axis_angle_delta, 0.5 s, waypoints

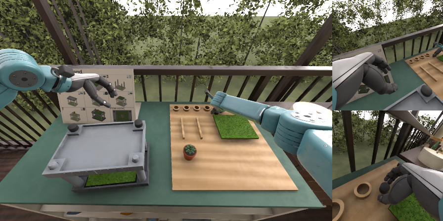R 690 -307 27, 35 13 -93, 34 -94 -1, 44, tips 15 17 124, 24 76 125, 7 76 125. L 501 204 272, 1 -50 -87, -100 -1 0, 44, tips 15 -17 124, 24 -76 125, 6 -76 125. Base. Head 0 44. Camera 140 0 557, 72 0 -69, 0 -100 0

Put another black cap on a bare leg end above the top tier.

right position: 0.0 0.0 0.0; gripper: 2.3; thumb: 0.1 1.4 -0.1; index: -0.1 -0.9 0.0; middle: 0.0 -1.1 -0.1
left gripper: 4.4; thumb: 0.0 0.0 0.0; index: 0.0 0.0 0.0; middle: 0.0 0.0 0.0
base: 0.0 0.0 0.0
